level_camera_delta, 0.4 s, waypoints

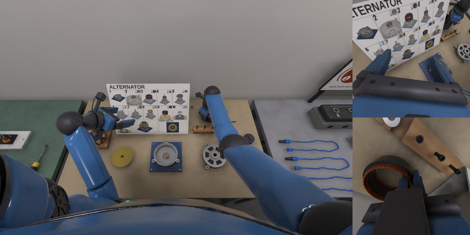R 173 817 515, -1 100 0, -69 -1 -72, 15. L -230 581 374, 42 71 57, 80 0 -59, 94. Base. Camera 848, 0 84 54, 100 0 0

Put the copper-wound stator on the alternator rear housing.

R533443501501497499485 L500500500
